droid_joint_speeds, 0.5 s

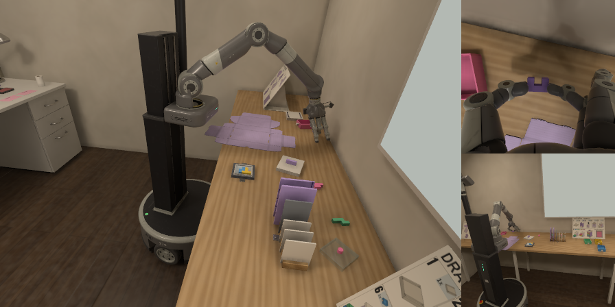R joints -27 47 -6 82 -4 42 78, 717 273 53, 24 9 -97, 34 -94 0, 33, tips 0 -30 158, 30 112 168, 0 26 161, -30 109 169. Torso joints 696. Base. Camera 596 -1126 655, -22 83 -52, 95 30 6

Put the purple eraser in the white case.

[-0.13, -0.46, -0.32, 0.74, 0.11, -0.26, 0.54, 0.88, 0.000, 0.000, 0.000, 0.000, 0.000, 0.000, 0.000, 0.000, 0.000, 0.000, 0.000, 0.000, 0.000, 0.000, 0.000, 0.000]
